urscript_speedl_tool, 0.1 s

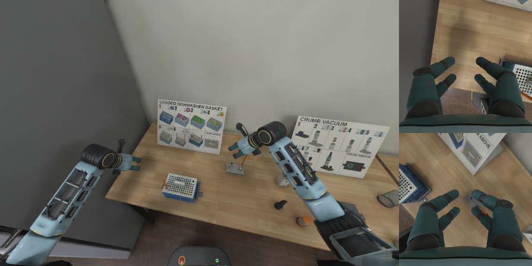R 169 524 382, -29 89 36, 79 1 61, 21, tips 19 -19 131, 19 19 131, -19 19 131, -19 -19 131. L -316 571 327, 0 92 39, 100 0 0, 36, tips 19 26 131, 19 -26 131, -19 -26 131, -19 26 131. Base. Head 0 47. Camera 926, 0 73 68, 100 0 0

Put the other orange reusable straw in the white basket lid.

speedl(in_tool([-0.047, 0.076, 0.046, 0.00, 0.00, 0.00]), a=5) # right
rq_move(206) # right
set_thumb([0.000, 0.000, 0.000]) # right
set_index([0.000, 0.000, 0.000]) # right
set_middle([0.000, 0.000, 0.000]) # right
set_ring([0.000, 0.000, 0.000]) # right
speedl(in_tool([0.000, 0.000, 0.000, 0.00, 0.00, 0.00]), a=5) # left
rq_move(174) # left
set_thumb([0.000, 0.000, 0.000]) # left
set_index([0.000, 0.000, 0.000]) # left
set_middle([0.000, 0.000, 0.000]) # left
set_ring([0.000, 0.000, 0.000]) # left
set_base([0.000, 0.000, 0.00])
set_head([0.00, 0.00])
